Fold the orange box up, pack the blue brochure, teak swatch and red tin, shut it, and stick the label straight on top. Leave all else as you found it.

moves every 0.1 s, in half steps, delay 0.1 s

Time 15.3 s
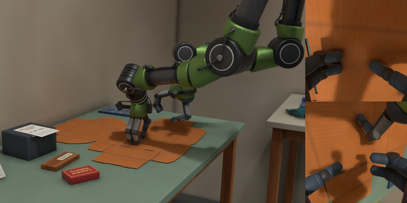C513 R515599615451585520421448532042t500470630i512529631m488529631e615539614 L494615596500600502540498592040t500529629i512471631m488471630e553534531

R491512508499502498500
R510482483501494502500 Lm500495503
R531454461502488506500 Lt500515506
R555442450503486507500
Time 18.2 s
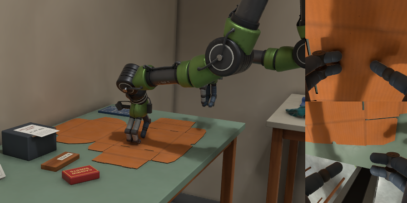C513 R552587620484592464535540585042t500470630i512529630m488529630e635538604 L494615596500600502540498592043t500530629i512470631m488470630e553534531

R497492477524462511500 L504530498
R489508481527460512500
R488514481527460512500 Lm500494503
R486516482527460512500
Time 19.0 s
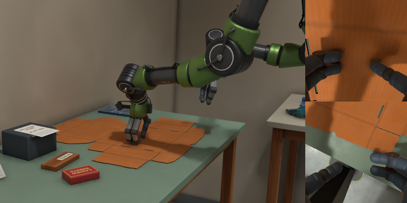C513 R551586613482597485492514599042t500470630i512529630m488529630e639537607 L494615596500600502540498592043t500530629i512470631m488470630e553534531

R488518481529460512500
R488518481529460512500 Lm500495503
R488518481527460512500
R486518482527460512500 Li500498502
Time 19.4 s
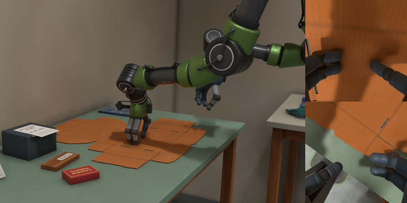C513 R550589610478597496470497595042t500470630i512529631m488529630e640537610 L494615596500600502540498592043t500530629i512470631m488470630e553534531

R488518481527460512500
R488518481527458512500
R488518481527458512500
R488518483527460512500
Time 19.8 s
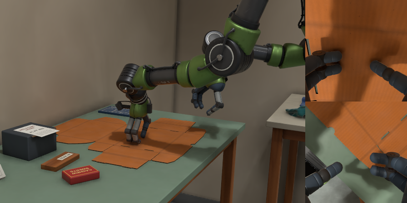C513 R548592607471595505450480584042t500470630i512529631m488529630e641537612 L494615596500600502540498592043t500530630i512470631m488470630e553534531

R488518483529460512500
R488518483529460512500 Lm500496504
R488520481527460512500
R488520483527460512500
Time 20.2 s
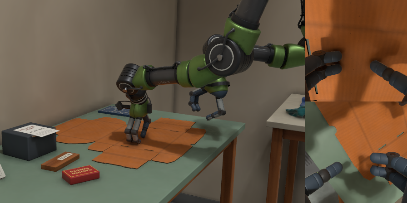C513 R546594604462592513435464566042t500470630i512529631m488529630e641537615 L494615596500600502540498592043t500530630i512470631m488470631e553534531

R488520483527460512500 Lm500496503
R487522484527460512500 Lt500515505
R486536487526462510500 Li500498501
R486552488524466509500
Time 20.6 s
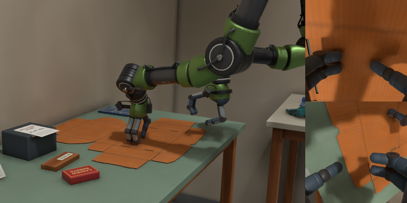C513 R544597601452586517425450544042t500470630i512529631m488529630e641537618 L494615596500600502540498592043t500531630i512471631m488471631e553534531

R487560495516476506500
R488558498
R492548501
R494540502
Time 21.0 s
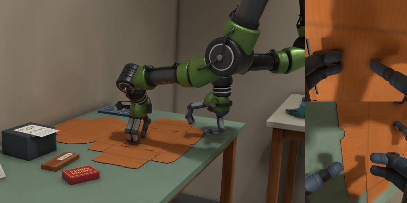C513 R542605599446582518422443526042t500470630i512529631m488529630e640537620 L494615596500600502540498592043t500531630i512471631m488471631e553534531

R494532502500500500500
R495526504
R492518506 Lt500514505
R484510509
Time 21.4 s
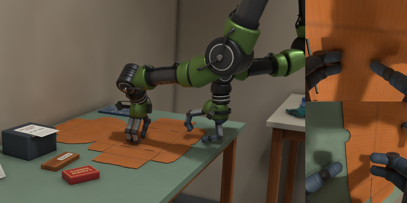C513 R542611599446582518422443526042t500470630i512529630m488529630e638538619 L494615596500600502540498592043t500531630i512471631m488471631e553534531

R479506511 Lm500496502
R477506512t500498501
R475504513
R476504510t500497501 Li500499501
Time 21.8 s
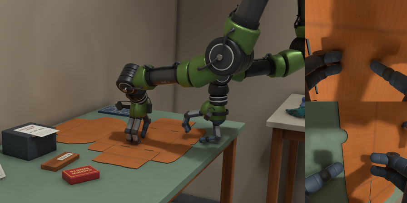C513 R540612600446582518422443526041t500472629i512529631m488529630e637538618 L494615596500600502540498592043t500531630i512471631m488470631e553534531

R481504511
Rt500497502
hold
hold
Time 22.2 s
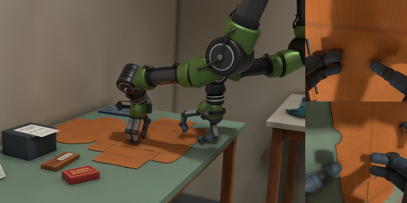C513 R538611601446582518422443526043t500469628i512529630m488529630e635538617 L494615596500600502540498592043t500531630i512471631m488471631e553534531

hold
Rt500500503
R490502507
R490496507502500504500 Lt500513505
R490490507502500506500t500501502
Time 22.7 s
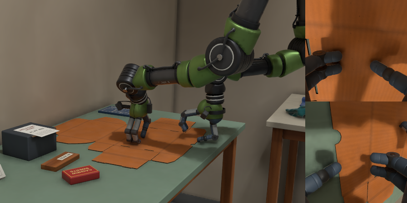C513 R538611601447583518422444526044t500468630i512529631m488529630e635538617 L494615596500600502540498592043t500531630i512471631m488471631e553534531

R490484507
R490472507502498506500t500504500
R487458506t500506499
R474444511t500507498
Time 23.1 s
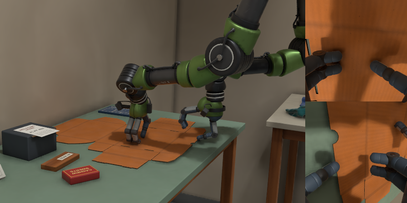C513 R537608602445581519423442525047t500465632i512529630m488529630e636538618 L494615597500600502539498592043t500531630i512471631m488471631e553534531

R458434518500500500500t500508498
R441436525498500494500t500502498
R428446531497502493500t500499499 Lm500497503
R418464537497502493500
